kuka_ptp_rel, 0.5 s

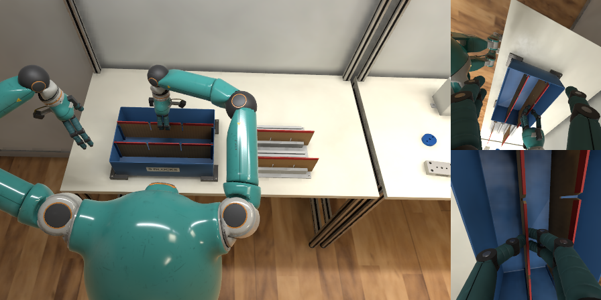R joints 118 32 -88 77 -66 85 67, 478 25 110, -12 0 -99, -99 0 12, 0, tips 0 -7 144, 12 7 146, -12 7 146. L joints 130 99 -84 121 -55 90 73, 360 259 260, 7 -20 -98, 94 34 0, 126, tips 0 75 145, 12 -74 147, -12 -74 147. Torso joints 453. Base. Camera -249 -167 1150, 51 -3 -86, 1 -100 4

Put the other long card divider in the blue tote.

R: PTP_REL {A1 -1.18, A2 -0.45, A3 -0.59, A4 0.27, A5 -0.95, A6 -1.31, A7 0.18}
